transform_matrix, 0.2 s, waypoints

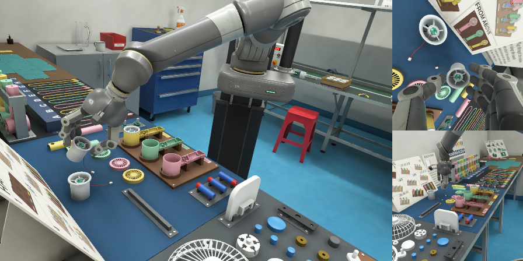R 555 -430 103, 4 -50 -86, 6 -86 51, 52, tips 0 -38 176, 30 33 178, 0 38 179, -30 32 178. Base. Camera 1206 -51 502, -90 -10 -42, -16 98 12
matrix: 0.997 0.062 0.037 0.555 0.072 -0.860 -0.504 -0.430 0.000 0.506 -0.863 0.103; gripper: 0.052; thumb: 0.000 -0.038 0.176; index: 0.030 0.033 0.178; middle: 0.000 0.038 0.179; ring: -0.030 0.032 0.178
base: 0.000 0.000 0.000

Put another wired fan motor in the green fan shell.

matrix: 0.997 0.067 0.027 0.555 0.073 -0.928 -0.366 -0.432 0.000 0.367 -0.930 0.129; gripper: 0.037; thumb: 0.000 -0.036 0.175; index: 0.030 0.034 0.178; middle: 0.000 0.032 0.178; ring: -0.030 0.033 0.178
base: 0.000 0.000 0.001
